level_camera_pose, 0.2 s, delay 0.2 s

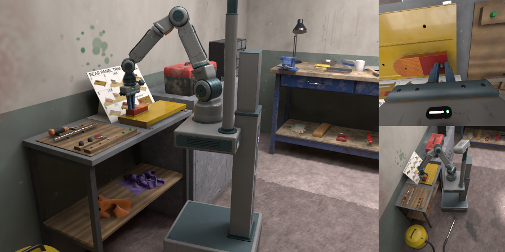R -312 492 1722, 1 100 1, -51 1 -86, 14. Base. Camera 1433, 0 33 94, 100 0 0
R422623680501600501449501414014 B500500500

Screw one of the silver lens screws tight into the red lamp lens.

R422623680500600500451501413000
